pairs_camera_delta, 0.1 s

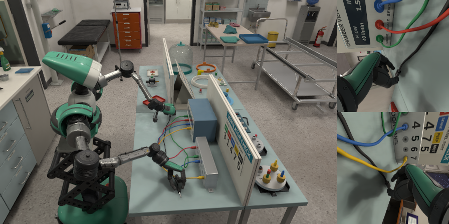R 50 370 1153, 14 98 -17, 98 -11 17, 12, tips 15 27 124, 15 66 125, 7 43 74, -10 40 66, -21 39 59. L 15 17 1712, 5 24 97, -100 -7 7, 13, tips 15 -27 125, 15 -66 125, 7 -43 74, -10 -40 66, -21 -39 60. Base. Camera 953, 1 -85 -53

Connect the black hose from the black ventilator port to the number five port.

R: position x=-1 y=+9 z=+6 rotation rx=+0.0 ry=-0.2 rz=-0.1 grip=+1 thumb thumb_x=+0 thumb_y=+0 thumb_z=+0 index index_x=+0 index_y=+0 index_z=+0 middle middle_x=+0 middle_y=+0 middle_z=+0 ring ring_x=+0 ring_y=+0 ring_z=+0 little little_x=+0 little_y=-1 little_z=+0 | L: position x=-1 y=+9 z=+6 rotation rx=+0.0 ry=+0.1 rz=+0.0 grip=-1 thumb thumb_x=+0 thumb_y=+0 thumb_z=+0 index index_x=+0 index_y=+1 index_z=+0 middle middle_x=+0 middle_y=+0 middle_z=-1 ring ring_x=+0 ring_y=+0 ring_z=+0 little little_x=+0 little_y=+0 little_z=+0 | base forward=+0 left=+0 turn_left=+0.0
